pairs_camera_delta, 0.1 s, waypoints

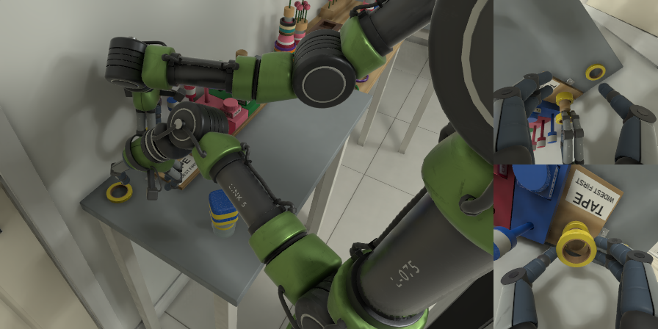R -217 -79 881, -3 69 73, -3 73 -69, 50, tips 0 -34 145, 12 34 147, -12 33 147. L -203 32 763, -26 42 87, -96 -5 -27, 68, tips 0 43 145, 12 -42 147, -12 -42 147. Base. Camera 689, 3 -69 -72

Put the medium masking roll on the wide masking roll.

R: position x=-1 y=+11 z=+12 grip=-14 thumb thumb_x=+0 thumb_y=+10 thumb_z=-2 index index_x=+0 index_y=-9 index_z=-2 middle middle_x=+0 middle_y=-9 middle_z=-1 | L: position x=+0 y=+0 z=+0 grip=-1 thumb thumb_x=+0 thumb_y=+0 thumb_z=+0 index index_x=+0 index_y=-1 index_z=+0 middle middle_x=+0 middle_y=-1 middle_z=+0 | base forward=+0 left=+0 turn_left=+0.0
